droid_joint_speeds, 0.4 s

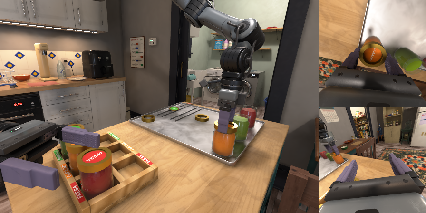R joints 23 29 -70 59 18 34 -136, 542 -106 173, 66 74 -10, 75 -67 0, 94. L joints 39 35 -54 56 -66 -32 114, 492 345 111, -1 0 -100, -41 91 0, 72. Torso joints 725. Base. Camera 809 -110 330, -81 50 -30, 52 86 1

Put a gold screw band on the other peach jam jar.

[0.00, 0.01, 0.00, 0.03, 0.00, -0.01, 0.00, 0.00, 0.21, 0.08, -0.50, 0.07, 0.09, 0.29, -1.30, 0.36, -0.004, 0.000, 0.000, 0.000]
